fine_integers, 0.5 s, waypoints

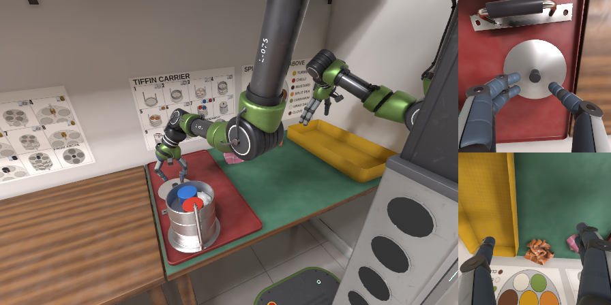R 417 -202 234, 18 0 -98, -17 99 -3, 126, tips 0 -75 146, 12 74 147, -12 74 147. L 492 412 73, 0 0 -100, 17 98 0, 45, tips 0 31 145, 12 -31 147, -12 -30 147. Base. Camera -228 466 570, 80 -33 -50, -40 -92 -4
41707,-20179,23373,-2534,29543,-260,12610,0,-7486,14558,1152,7365,14673,-1151,7365,14673,49207,41180,7260,-2739,-31266,-31,4469,0,3136,14536,1152,-3065,14681,-1151,-3021,14678,0,0,0

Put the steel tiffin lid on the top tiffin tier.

41721,-20197,23359,-2536,29553,-265,12610,0,-7483,14560,1152,7360,14675,-1151,7360,14675,49308,41249,3014,-2725,-31288,110,4433,0,3150,14620,1151,-3055,14688,-1152,-3015,14702,-1,0,0
